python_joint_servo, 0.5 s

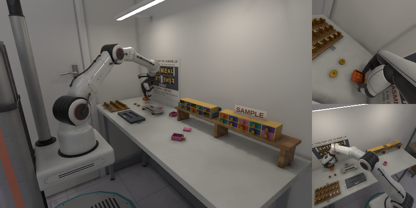R joints -26 45 63 21 60 -94, 696 430 55, 11 -1 -99, 11 99 0, 20, tips 22 38 176, 22 95 178, 9 64 90, -14 60 80, -31 59 72. Torso joints 339. Base. Camera -42 -792 405, 53 80 -28, 82 -57 -4
arm.servo_j([-0.450, 0.791, 1.101, 0.360, 1.046, -1.647])
arm.gripper.move(0.020)
arm.move_thumb(0.022, 0.038, 0.176)
arm.move_index(0.022, 0.095, 0.178)
arm.move_middle(0.009, 0.064, 0.090)
arm.move_ring(-0.014, 0.060, 0.080)
arm.move_little(-0.031, 0.059, 0.072)
torso.move(0.339)
base.move(0.000, 0.000, 0.000)

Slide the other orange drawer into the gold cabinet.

arm.servo_j([-0.443, 0.450, 1.590, 0.281, 0.595, -0.994])
arm.gripper.move(0.005)
arm.move_thumb(0.023, 0.054, 0.172)
arm.move_index(0.024, 0.079, 0.174)
arm.move_little(-0.030, 0.059, 0.073)
